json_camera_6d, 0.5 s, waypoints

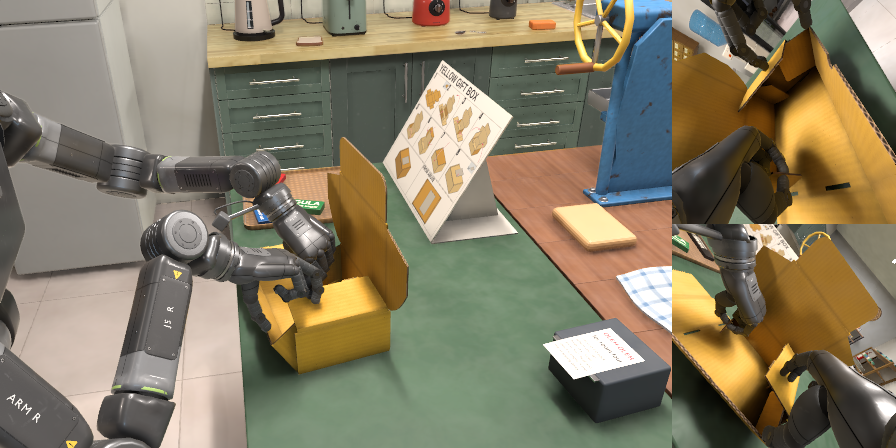R -73 130 973, 33 83 44, 81 -49 32, 70, tips 15 4 124, 24 90 125, 6 89 126, -10 40 66, -22 39 60. L -36 102 1165, 27 74 62, -63 -35 70, 0, tips 14 -36 107, 20 -49 109, 7 -45 59, -10 -44 56, -22 -42 51. Base. Camera 688, -3 -87 -49
{"right": {"position": [-0.073, 0.130, 0.973], "rotation": [-0.485, -0.254, 0.837, 0.810, -0.490, 0.321], "gripper": 0.070, "thumb": [0.015, 0.004, 0.124], "index": [0.024, 0.090, 0.125], "middle": [0.006, 0.089, 0.126], "ring": [-0.010, 0.040, 0.066], "little": [-0.022, 0.039, 0.060]}, "left": {"position": [-0.036, 0.102, 1.165], "rotation": [-0.733, 0.572, -0.370, -0.626, -0.353, 0.695], "gripper": 0.000, "thumb": [0.014, -0.036, 0.107], "index": [0.020, -0.049, 0.109], "middle": [0.007, -0.045, 0.059], "ring": [-0.010, -0.044, 0.056], "little": [-0.022, -0.042, 0.051]}, "base": [0.000, 0.000, 0.000]}

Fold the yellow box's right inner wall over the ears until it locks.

{"right": {"position": [-0.075, 0.132, 0.973], "rotation": [-0.486, -0.258, 0.835, 0.814, -0.482, 0.324], "gripper": 0.090, "thumb": [0.015, -0.008, 0.124], "index": [0.025, 0.101, 0.126], "middle": [0.006, 0.102, 0.125], "ring": [-0.010, 0.040, 0.066], "little": [-0.022, 0.039, 0.060]}, "left": {"position": [-0.034, 0.099, 1.164], "rotation": [-0.745, 0.539, -0.394, -0.627, -0.361, 0.691], "gripper": 0.000, "thumb": [0.021, -0.061, 0.089], "index": [0.024, -0.029, 0.089], "middle": [0.006, -0.045, 0.063], "ring": [-0.010, -0.043, 0.056], "little": [-0.022, -0.042, 0.051]}, "base": [0.000, 0.000, 0.000]}
